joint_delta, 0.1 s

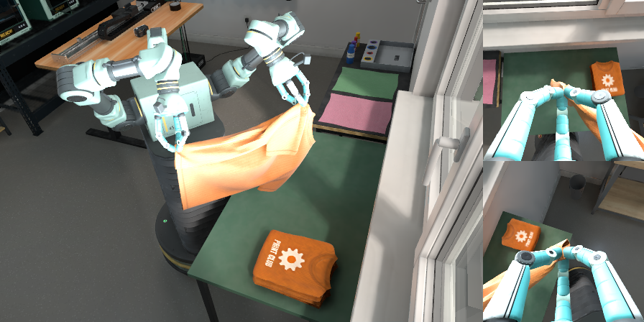R joints 144 18 -105 88 -112 116 -6, 509 -106 453, 50 -20 -84, -77 -54 -33, 2, tips 0 -10 144, 7 3 144, -8 4 144. L joints 146 39 -110 93 -128 128 -23, 507 307 454, 45 34 -82, 86 -42 30, 0, tips 0 9 144, 6 -5 144, -4 -5 143. Torso joints 248. Base. Camera 1298 -212 1094, -69 26 -68, 42 90 -9

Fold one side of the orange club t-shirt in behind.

R500500500500500500500506t500516490i479489484m520488484 L500500500500500500500510t500484490i480513484m518513485 B500500501
